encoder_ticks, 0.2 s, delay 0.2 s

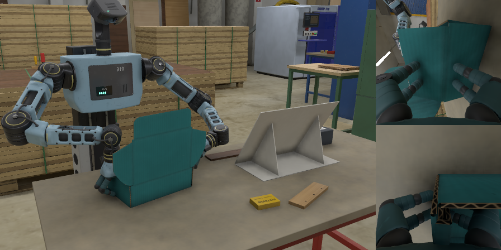R joints 51 43 -73 106 59 -87 -31, 419 -158 798, 1 -2 -100, -1 100 -2, 10, tips 19 -13 109, 19 13 109, -19 13 109, -19 -13 109. L joints 26 48 -45 87 135 -62 -96, 451 102 893, 1 -98 -21, 0 21 -98, 56, tips 19 32 117, 19 -40 125, -19 -37 122, -19 35 120. Torso joints 692. Base. Camera 1470 -635 1388, -76 58 -28, 61 80 0
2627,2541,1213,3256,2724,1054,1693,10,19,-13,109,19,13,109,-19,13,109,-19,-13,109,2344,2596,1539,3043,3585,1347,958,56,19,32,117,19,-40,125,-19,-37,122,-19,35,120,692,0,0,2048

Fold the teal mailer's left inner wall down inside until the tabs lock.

2620,2530,1201,3235,2711,1060,1692,6,19,-13,109,19,9,107,-19,10,106,-19,-14,110,2480,2650,1427,3165,3363,1416,1221,40,19,27,114,19,-29,115,-19,-28,113,-19,26,113,691,0,0,2048
